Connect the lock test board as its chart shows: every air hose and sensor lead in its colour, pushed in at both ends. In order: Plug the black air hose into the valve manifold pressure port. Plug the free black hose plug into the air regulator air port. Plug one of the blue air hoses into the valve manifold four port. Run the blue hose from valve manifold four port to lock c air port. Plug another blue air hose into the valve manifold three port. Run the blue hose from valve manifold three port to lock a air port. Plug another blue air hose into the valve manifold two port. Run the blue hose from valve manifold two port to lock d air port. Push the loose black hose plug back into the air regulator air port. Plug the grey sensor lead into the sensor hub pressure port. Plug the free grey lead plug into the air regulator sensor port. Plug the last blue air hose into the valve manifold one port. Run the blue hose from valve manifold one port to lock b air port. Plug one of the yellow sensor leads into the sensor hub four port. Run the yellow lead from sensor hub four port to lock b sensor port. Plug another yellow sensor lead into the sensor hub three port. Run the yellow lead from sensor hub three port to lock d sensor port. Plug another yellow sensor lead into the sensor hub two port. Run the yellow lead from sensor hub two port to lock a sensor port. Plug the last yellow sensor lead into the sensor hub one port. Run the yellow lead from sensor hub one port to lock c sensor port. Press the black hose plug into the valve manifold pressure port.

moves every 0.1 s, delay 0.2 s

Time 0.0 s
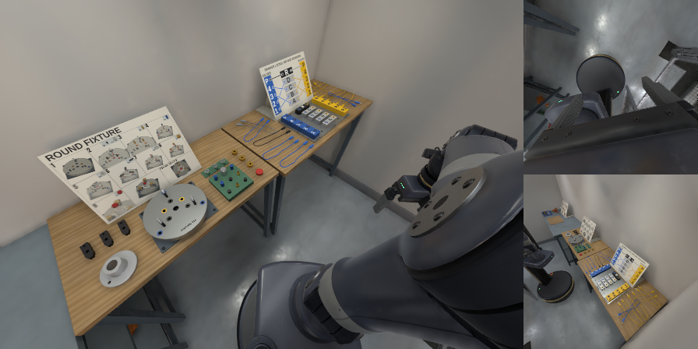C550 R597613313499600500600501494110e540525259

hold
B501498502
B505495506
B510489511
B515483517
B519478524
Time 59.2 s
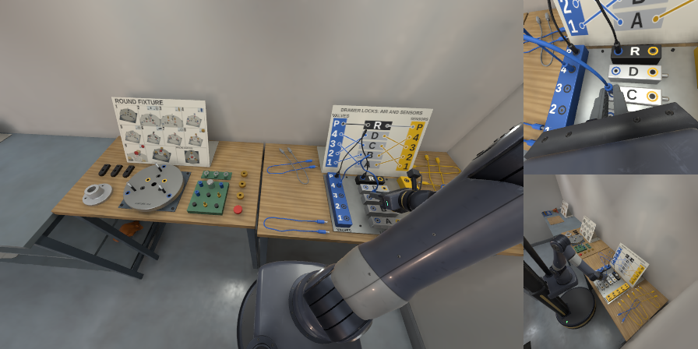C550 R611649351481574565596501528012e581537286

R499505499
hold
R499502500500500500500
hold
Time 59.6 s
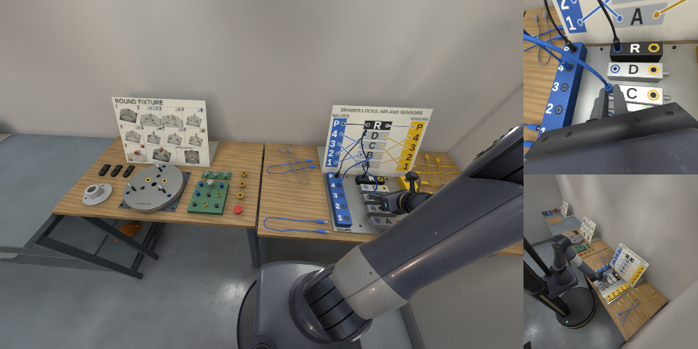C550 R611650351481573565596501528012e582537286

hold
R499506500
R499510500
R499512501
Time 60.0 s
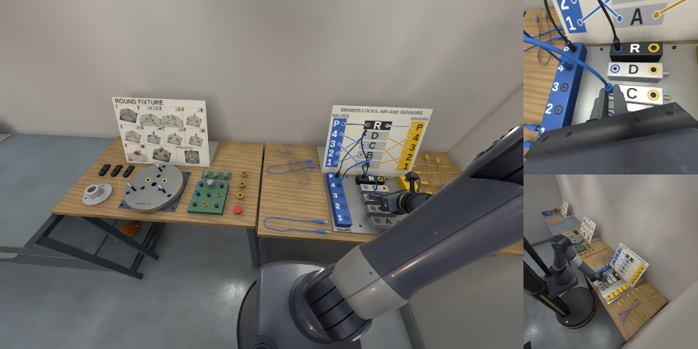C550 R611651351481573566596500527012e583538287

R499513501
hold
hold
R499504500
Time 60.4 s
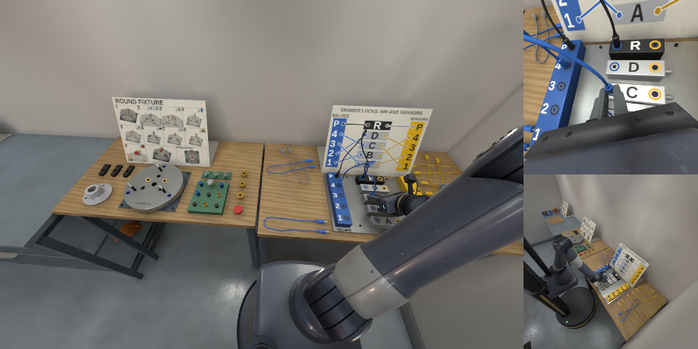C550 R611653351481572567596500528012e585539288

R499501500
R499500500
hold
hold
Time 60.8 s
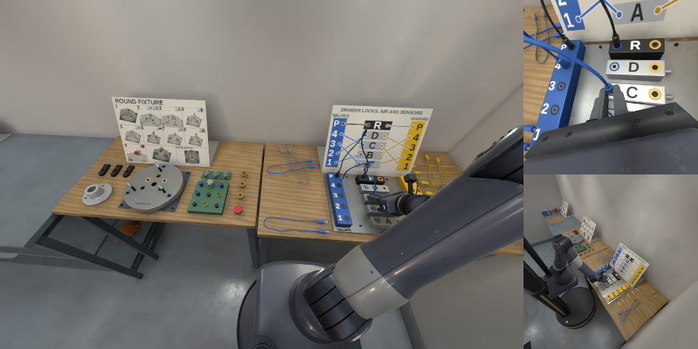C550 R611653351481573566596500527012e584539287

R499500500500500500510
R499500500500500500508
hold
hold
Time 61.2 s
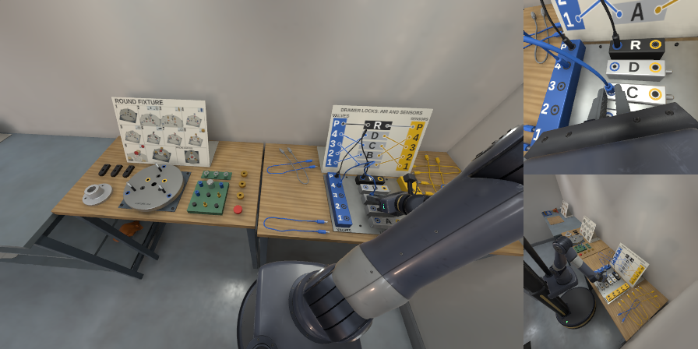C550 R611653351481573566596500527020e584538287

R501497499
R501492497
R501483493
R502473489499499500500
R501465489497498499500
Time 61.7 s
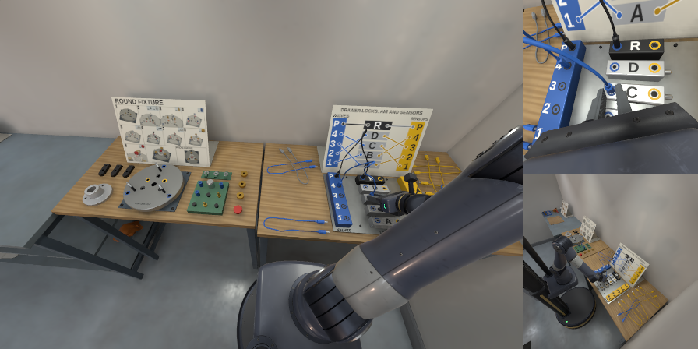C550 R611649349481573565596500528020e581537285

R498461491495496499500
R495458493493494498500
R492458495490492496500
R487457497487490495510
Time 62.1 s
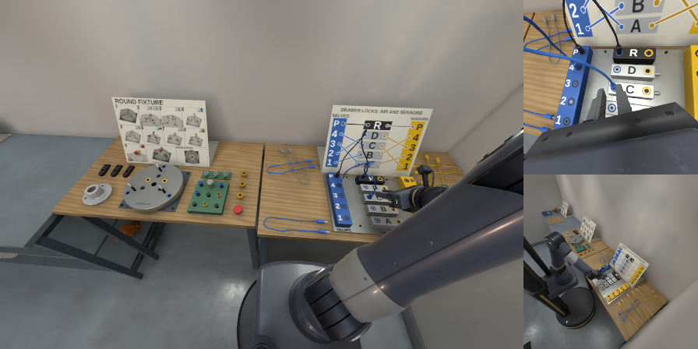C550 R611632345479578559594500533020e569530278

R483455496485489494500
R478456495484487492500
R474459494483485490500
R470466493482484489500
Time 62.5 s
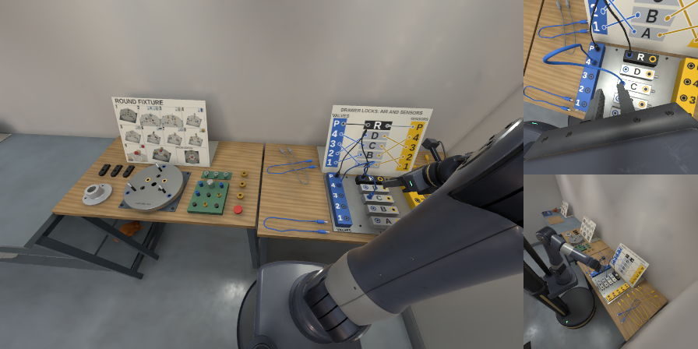C550 R605615343479589540589500546030e555526272

R466474492481484488500
R464482491482484487500
R464489491484484486500
R465495491486484485500
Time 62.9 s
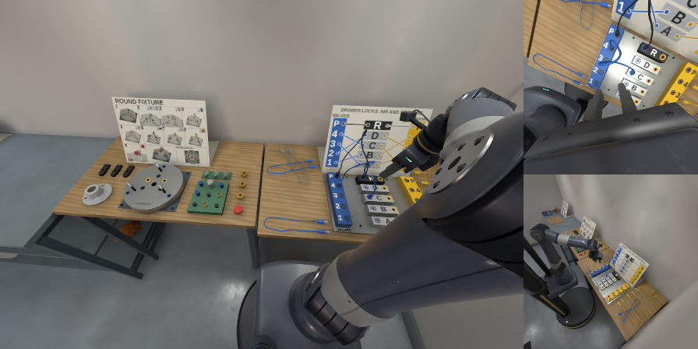C550 R591602340491599511576500565030e546525267

R467499492487485485500
R469503492488486486500
R470506493489487486500
R471511493491487486500
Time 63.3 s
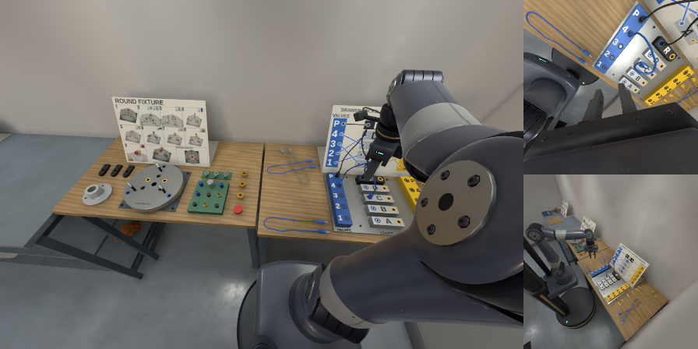C550 R576600336514598490559500581030e543525262

R472518493492487485500
R473524493492487485500
R475530494493487485500
R479535495495488486500
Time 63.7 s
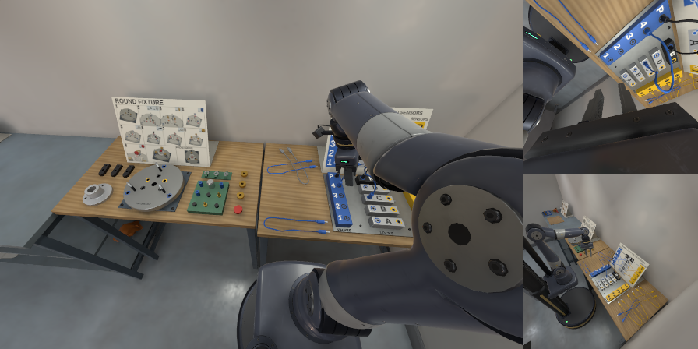C550 R563606332540590482541500591030e543525264

R482538495496490487500
R485537496496491489500
R488535497497492491500
R491533497498494492500
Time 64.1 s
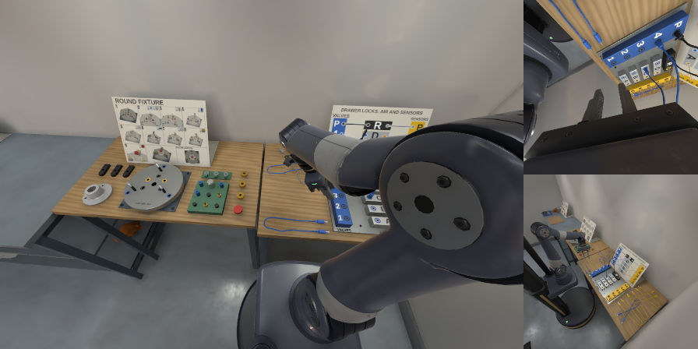C550 R554622330561577484525500597030e538526276

R493531498499495493500
R495530498499495494500
R496528498499496496500
R496526498499496496500
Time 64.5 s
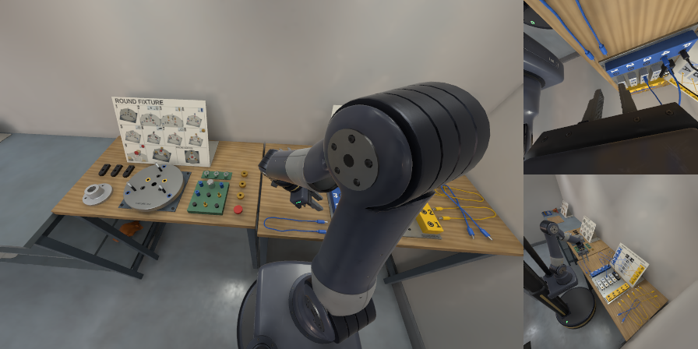C550 R550636329572568488516500599030e530530290

R497524499499496496500
R498519499500497497500
R499513499500498498500
R499507499500499499500
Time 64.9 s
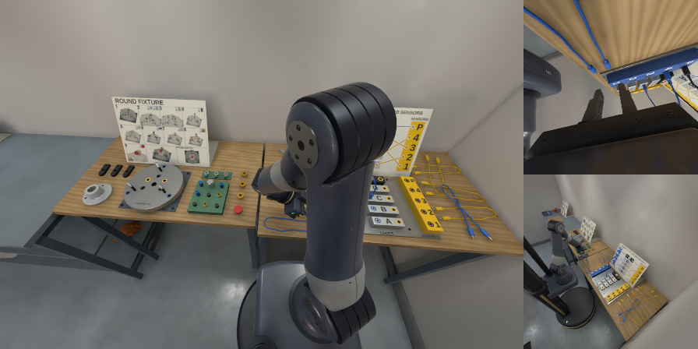C550 R549647328577563492510500599030e522536300

hold
hold
hold
hold
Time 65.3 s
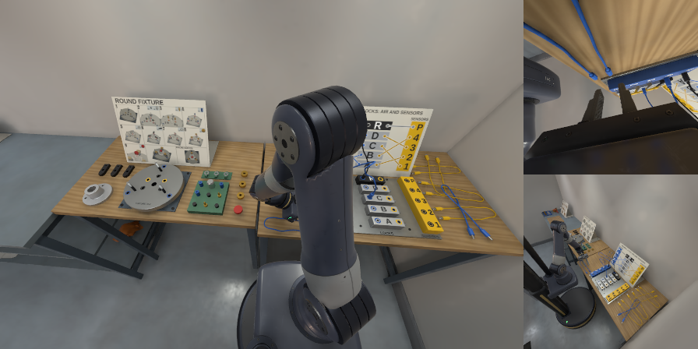C550 R548650328578562493509500600030e521537302

hold
hold
hold
R502500499
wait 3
R504503500500500500496
R509507499
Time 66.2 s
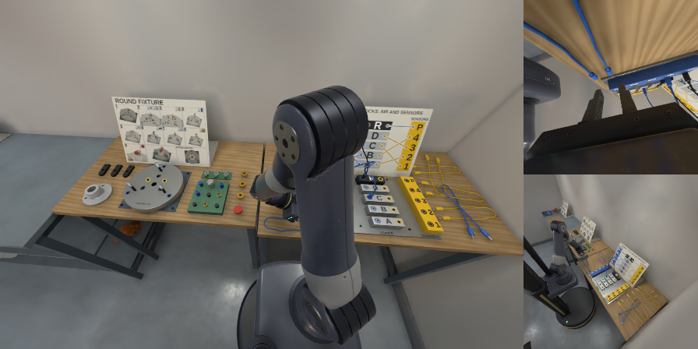C550 R549650328578562493509500600030e521537302

R516512498500499500500
R521516498
R519517498500499500500
R515516498
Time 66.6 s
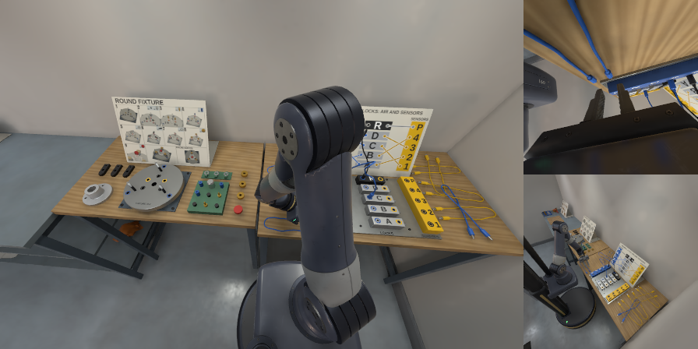C550 R555655328579562493508500600026e522539306

R510514498
R506512499
R503508500
R502506500
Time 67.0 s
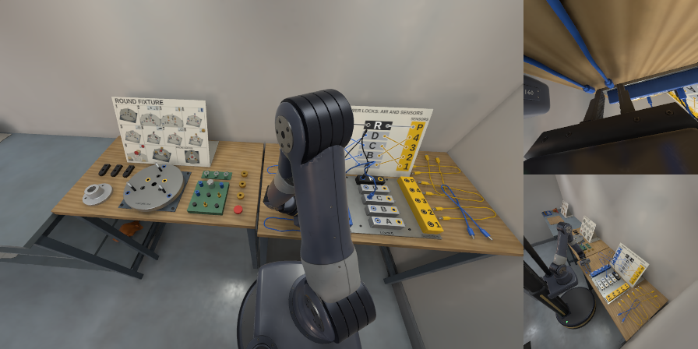C550 R559662327579561494508500600026e522543313

hold
hold
hold
R501499499500499500474
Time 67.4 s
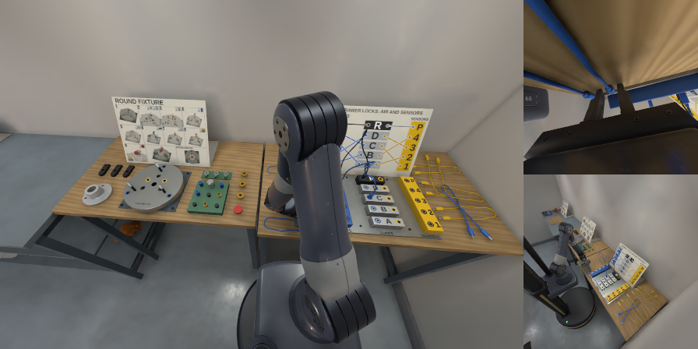C550 R560663327579561494508500600026e521544314

hold
hold
hold
hold
hold
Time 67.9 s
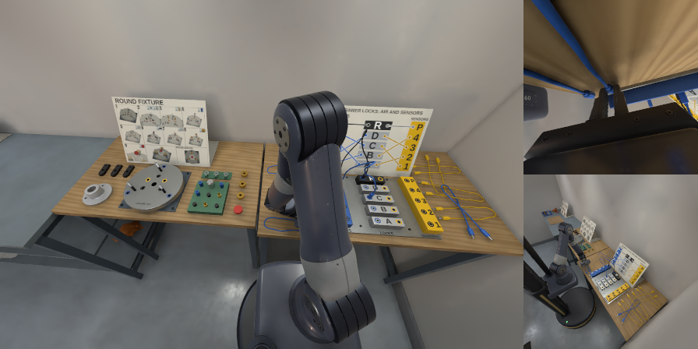C550 R560663327579561494507500600012e521544314

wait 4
R501496500
R501491500
R501484499500501501500
R501479499500501502500
R502476500500502502500
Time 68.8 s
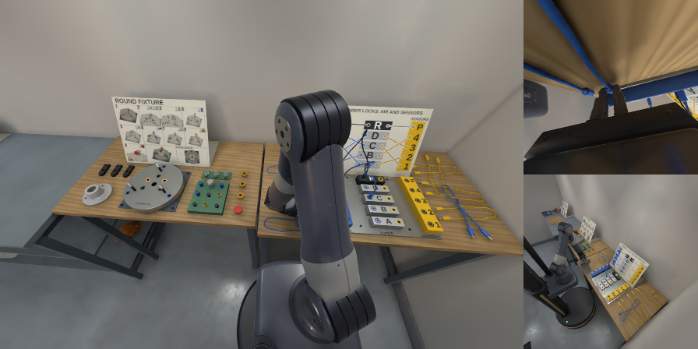C550 R560660327579562494507500600012e523541310

R502475501501503503500
R502476501501503504500
R502476501501503505500
R503476502501504505500
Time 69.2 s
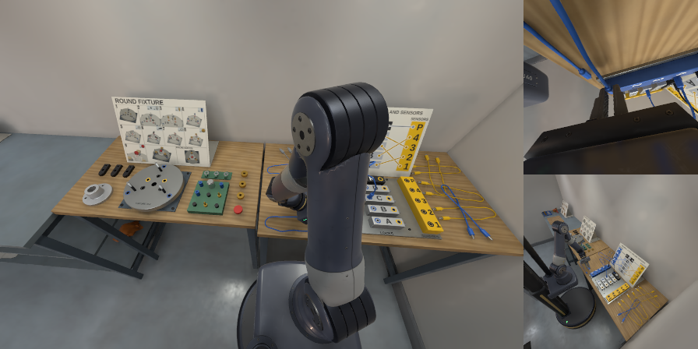C550 R560650328575565492510500599012e530533298

R503475502501504506500
R504474502501505507500
R504472503501506508500
R505470504502507509500
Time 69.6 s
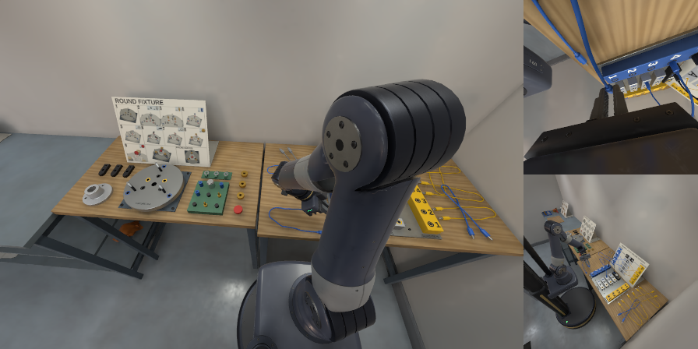C550 R561638329567573488517500599012e536528285

R507468505503508511500
R509468507504510514500
R511470510506513517500
R513475513508515520500
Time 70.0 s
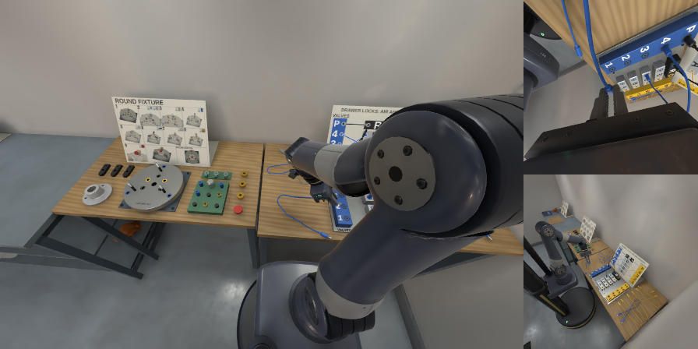C550 R564624331551584484529500596012e542525272

R515481514510515521500
R516488515511516521500
R517494516513516521500
R517501517515516520500
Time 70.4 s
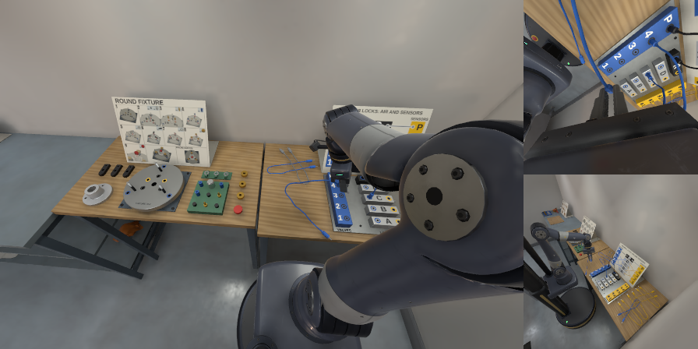C550 R569616337523597487548500588012e544525268

R516505517516517519500
R515510516517517518500
R515516514518517517500
R513521513519516516500
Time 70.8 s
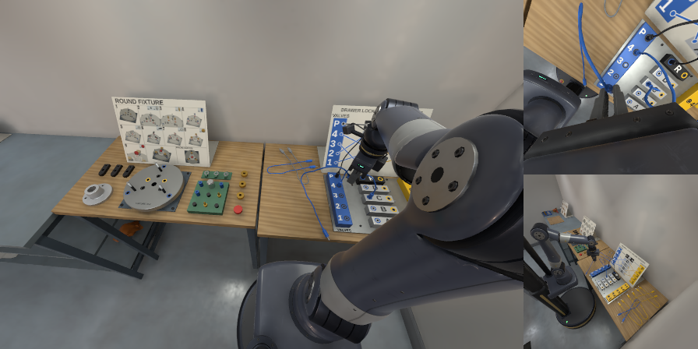C550 R576617344492599508568500573012e547525270

R511525511519515514500
R508527509518514511500
R506528506516512509500
R504528504511509506500
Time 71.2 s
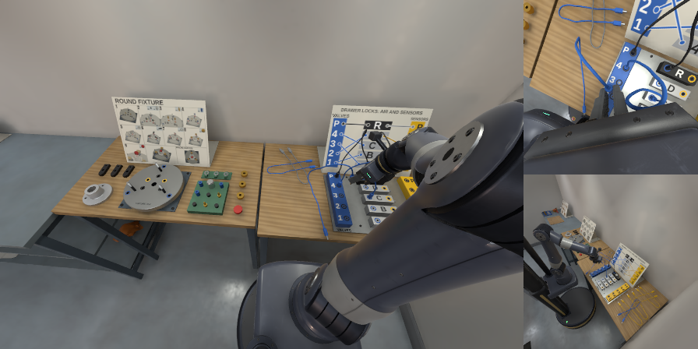C550 R581626350475589538584500555012e553526274

R502528502507506504500
R500526501504503502500
R500522500
R500517500
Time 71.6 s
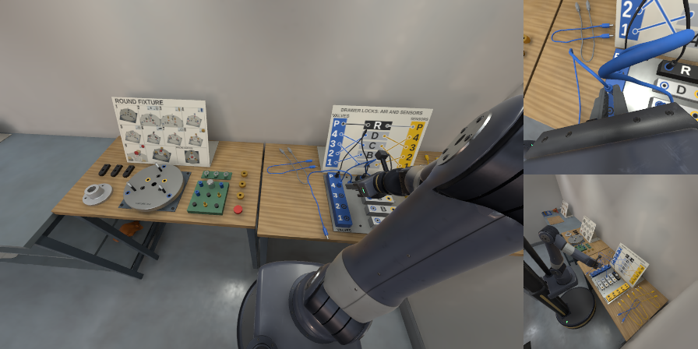C550 R583638352473580554590500544012e561529280

R499510500
R499504500
hold
R500500500
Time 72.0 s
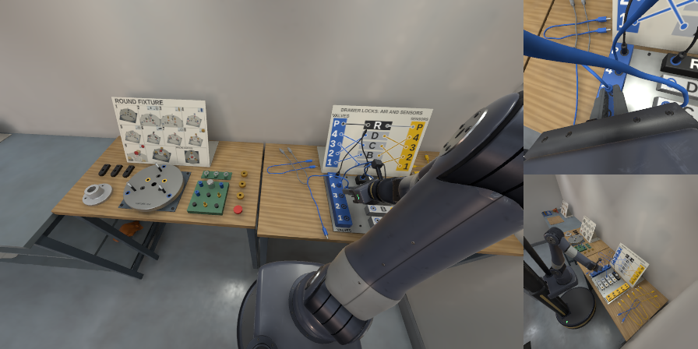C550 R583645352473579555590500544012e564530284

hold
hold
hold
R500502499501500501500
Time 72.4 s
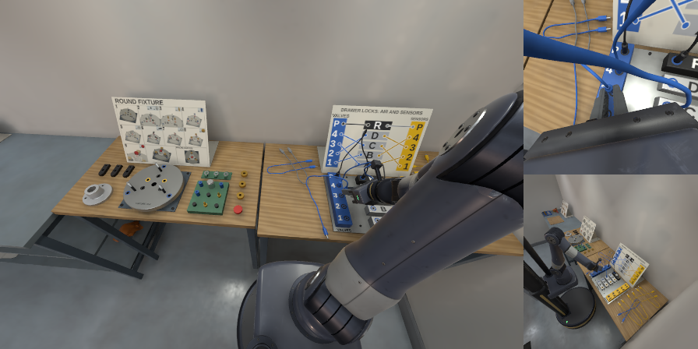C550 R583645352473579555590500544012e564530284

R500504499
R500506500501500501500
R500508500
R500508500500500501500
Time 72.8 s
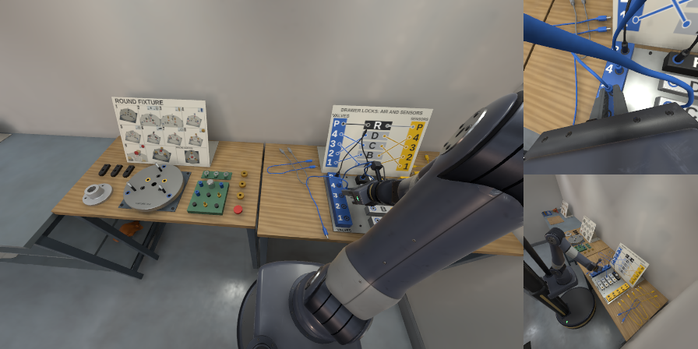C550 R583646352473578556590500544012e566531285

R500507500
R500505500
R499504499
hold
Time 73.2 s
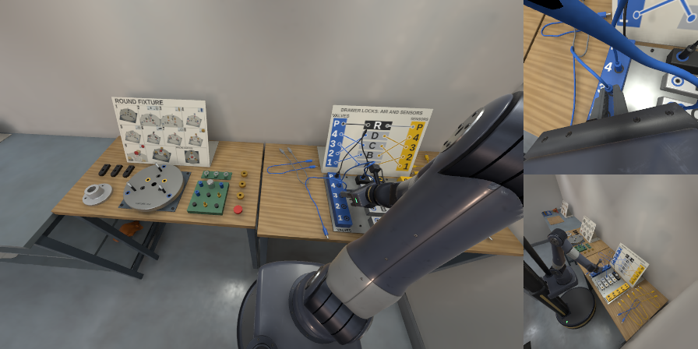C550 R583650352472578556590501544012e568532287

hold
R500502499
hold
hold
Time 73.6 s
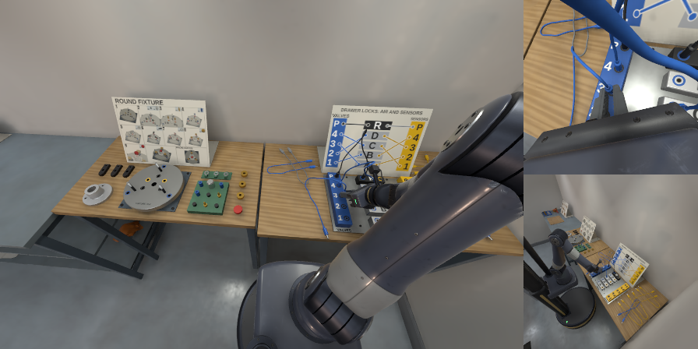C550 R583650352472577556590501544012e569532288

R500506499
R500510499
R500512499
R500513499
R500511499
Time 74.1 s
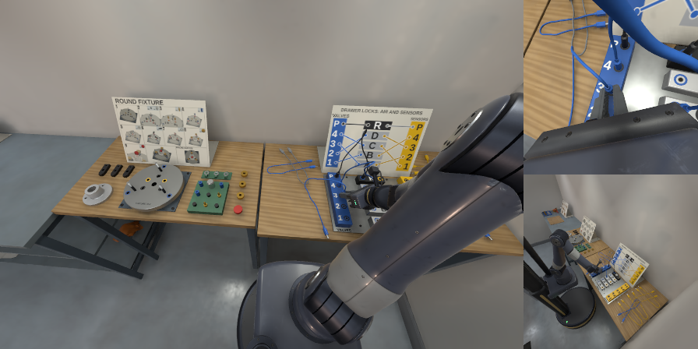C550 R583652353471577557590501544012e571533289

R500508499
R500505499
R500501499
hold
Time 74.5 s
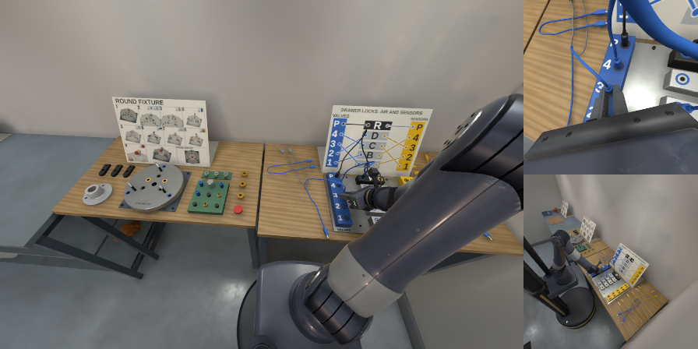C550 R583653353471577557590501544012e571534290

R500500499
hold
hold
R500500499499500500510
R500500499500500500508
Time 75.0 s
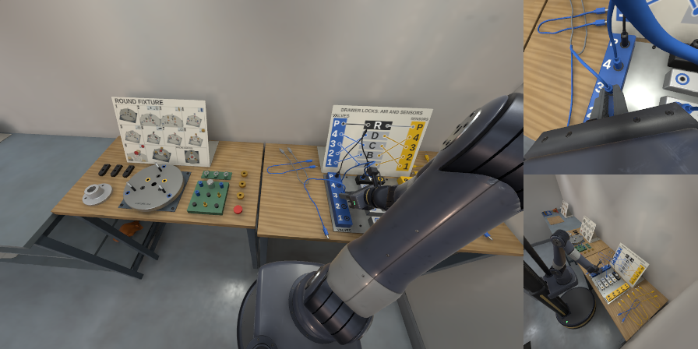C550 R583653352472578556590501544012e570533289

hold
hold
R500497499
R501492497
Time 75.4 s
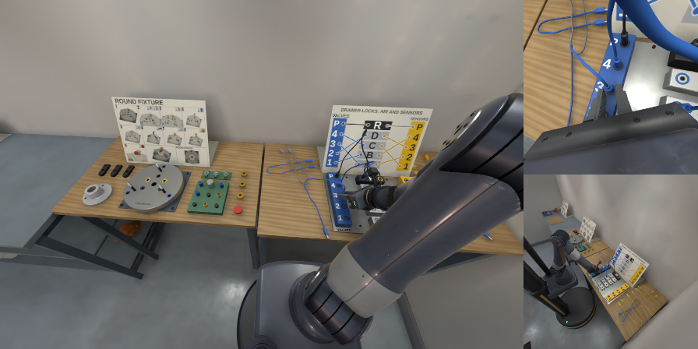C550 R583653352472578556590501544020e571534289

R503484494499500499500
R504474491498500499500
R504470490496500498500
R503472492492501496500
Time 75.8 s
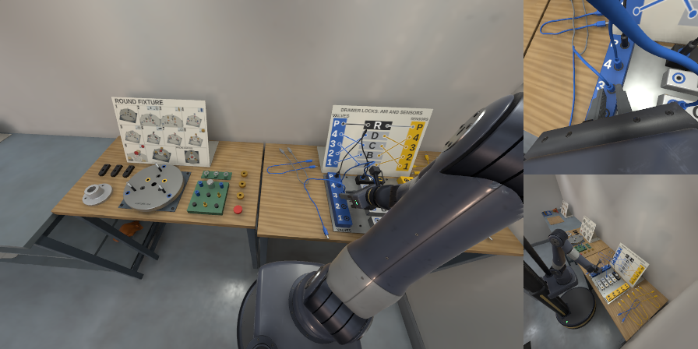C550 R584648351472578556590501544020e565530283

R501475495488501495500
R499478497484501493500
R497479497482502492510
R495476497480503491500
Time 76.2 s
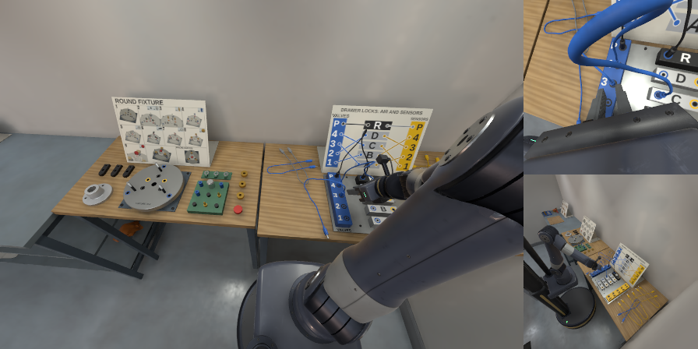C550 R585636347478587544590501543020e555527275

R494473495479503491500
R492471493477504491500
R488473490476505491500
R484477487475506491500
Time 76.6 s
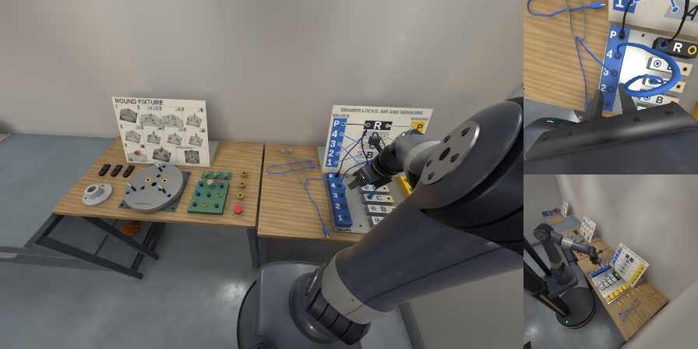C550 R582623345494599511592501538030e549526273

R482483485475507491500
R479491483474507492500
R477500481474507493500
R477509481476508494500
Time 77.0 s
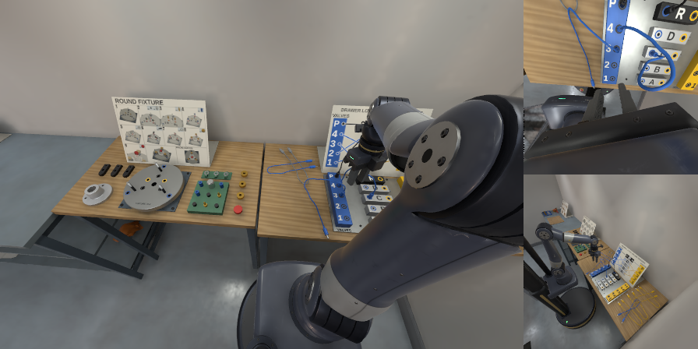C550 R575616340506598479595500530030e548526279

R480518483479507496500
R483525486482506497500
R487530489485505498500
R490533491488504499500
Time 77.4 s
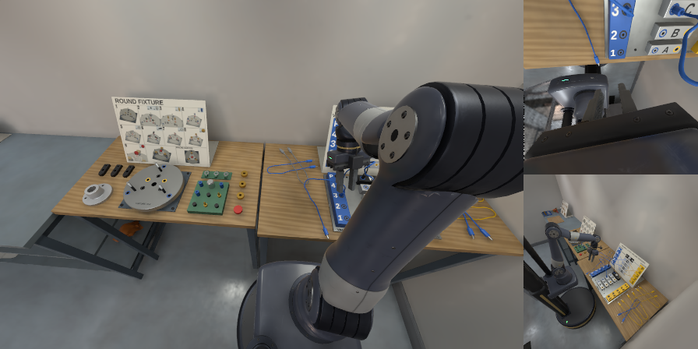C550 R566621332511584447598500520030e548530292

R493534493491504499500
R494535495492503499500
R496534496494502500500
R497531497495502500500
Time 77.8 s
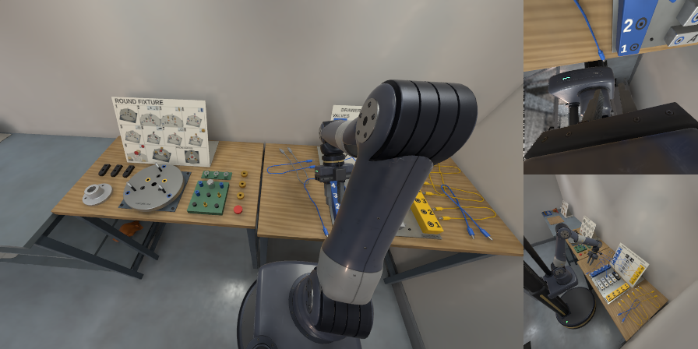C550 R562635328509573432599500513030e549537307

R498525497496502500500
R498517498498501500500
R499509499499501500500
R500503499
